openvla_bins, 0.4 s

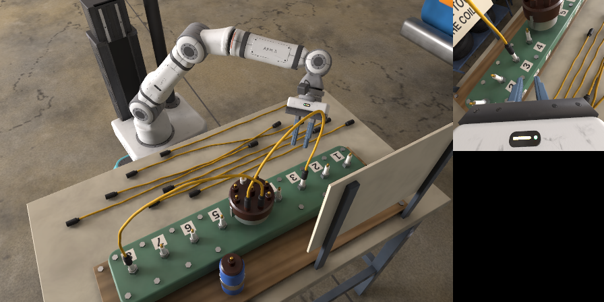R 209 -24 984, -19 97 15, -90 -24 37, 24. Base. Camera 867, -3 -65 -76

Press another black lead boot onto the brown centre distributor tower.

121 104 158 174 160 118 55 128 128 128
